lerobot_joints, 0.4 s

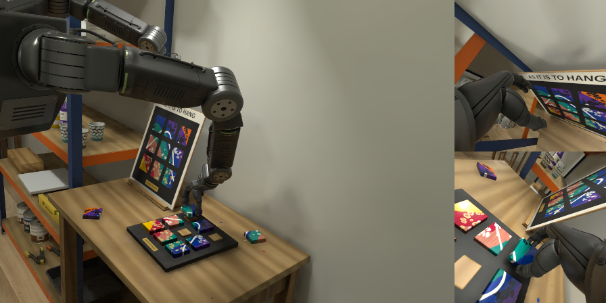R joints 85 38 -144 75 6 22 69, 510 -227 56, 0 0 -100, 37 93 0, 45, tips 13 10 104, 20 68 105, 5 68 105, -8 36 47, -18 35 43. L joints 116 3 -120 80 84 -76 106, 594 -2 373, 0 0 -100, -87 -50 0, 65, tips 12 0 105, 20 -78 105, 5 -78 105, -8 -34 55, -18 -33 50. Torso joints 876. Base. Camera -392 -788 607, 85 43 -31, 48 -87 11
{"right_j1.pos": 84.9, "right_j2.pos": 37.6, "right_j3.pos": -143.7, "right_j4.pos": 74.6, "right_j5.pos": 6.1, "right_j6.pos": 21.7, "right_j7.pos": 68.8, "right_grip.pos": 56, "right_thumb_x.pos": 12.9, "right_thumb_y.pos": 9.9, "right_thumb_z.pos": 104.4, "right_index_x.pos": 19.7, "right_index_y.pos": 67.8, "right_index_z.pos": 105.4, "right_middle_x.pos": 5.1, "right_middle_y.pos": 67.6, "right_middle_z.pos": 104.9, "right_ring_x.pos": -8.0, "right_ring_y.pos": 35.7, "right_ring_z.pos": 47.4, "right_little_x.pos": -18.1, "right_little_y.pos": 35.1, "right_little_z.pos": 42.7, "left_j1.pos": 116.0, "left_j2.pos": 2.8, "left_j3.pos": -120.4, "left_j4.pos": 79.6, "left_j5.pos": 84.4, "left_j6.pos": -75.8, "left_j7.pos": 105.6, "left_grip.pos": 81, "left_thumb_x.pos": 12.5, "left_thumb_y.pos": -0.3, "left_thumb_z.pos": 104.6, "left_index_x.pos": 19.7, "left_index_y.pos": -78.2, "left_index_z.pos": 105.3, "left_middle_x.pos": 5.5, "left_middle_y.pos": -78.3, "left_middle_z.pos": 105.5, "left_ring_x.pos": -8.3, "left_ring_y.pos": -33.8, "left_ring_z.pos": 55.1, "left_little_x.pos": -18.2, "left_little_y.pos": -33.3, "left_little_z.pos": 49.6, "t1.pos": 876.1, "forward.pos": 0.0, "left.pos": 0.0, "turn_left.pos": 0.0}

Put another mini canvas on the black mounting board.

{"right_j1.pos": 84.0, "right_j2.pos": 37.3, "right_j3.pos": -143.0, "right_j4.pos": 74.0, "right_j5.pos": 6.2, "right_j6.pos": 21.5, "right_j7.pos": 68.4, "right_grip.pos": 38, "right_thumb_x.pos": 13.4, "right_thumb_y.pos": 25.0, "right_thumb_z.pos": 102.5, "right_index_x.pos": 19.2, "right_index_y.pos": 61.1, "right_index_z.pos": 104.3, "right_middle_x.pos": 5.0, "right_middle_y.pos": 59.0, "right_middle_z.pos": 103.1, "right_ring_x.pos": -8.1, "right_ring_y.pos": 35.4, "right_ring_z.pos": 47.6, "right_little_x.pos": -17.9, "right_little_y.pos": 35.2, "right_little_z.pos": 42.7, "left_j1.pos": 116.0, "left_j2.pos": 2.8, "left_j3.pos": -120.4, "left_j4.pos": 79.6, "left_j5.pos": 84.4, "left_j6.pos": -75.8, "left_j7.pos": 105.6, "left_grip.pos": 81, "left_thumb_x.pos": 12.5, "left_thumb_y.pos": -0.2, "left_thumb_z.pos": 104.6, "left_index_x.pos": 19.7, "left_index_y.pos": -78.4, "left_index_z.pos": 105.3, "left_middle_x.pos": 5.5, "left_middle_y.pos": -78.4, "left_middle_z.pos": 105.5, "left_ring_x.pos": -8.4, "left_ring_y.pos": -33.8, "left_ring_z.pos": 54.4, "left_little_x.pos": -18.1, "left_little_y.pos": -33.3, "left_little_z.pos": 49.7, "t1.pos": 876.1, "forward.pos": -0.1, "left.pos": 0.0, "turn_left.pos": 0.0}
